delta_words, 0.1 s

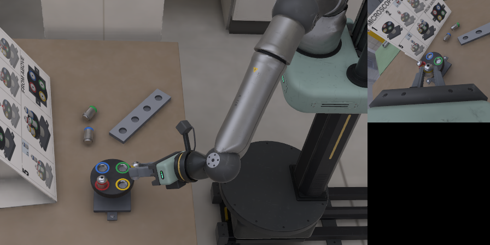R 2 1141 828, -77 56 29, 57 42 70, 23. Camera 1273, 7 76 65, 100 -9 0

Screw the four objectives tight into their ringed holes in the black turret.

R left 15 down 8 near 9 tipaway 19 ccw 7 tipright 1 close 9
